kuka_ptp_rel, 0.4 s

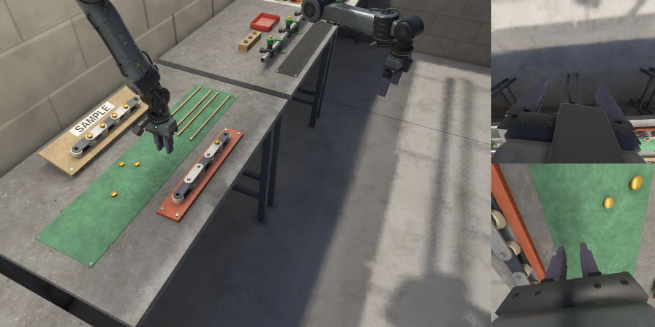R joints -15 85 -69 108 -6 -22 -15, 64 -474 915, 0 0 -100, -96 -27 0, 28. L joints 17 -2 -7 84 0 -101 7, 526 185 1041, 0 0 -100, 0 -100 0, 94. Torso joints 685. Base. Camera 831 -975 1726, -45 54 -71, 76 65 2

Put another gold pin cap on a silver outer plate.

R: PTP_REL {A1 -4.92, A2 0.09, A3 -3.80, A4 -11.44, A5 9.13, A6 11.63, A7 -2.26}
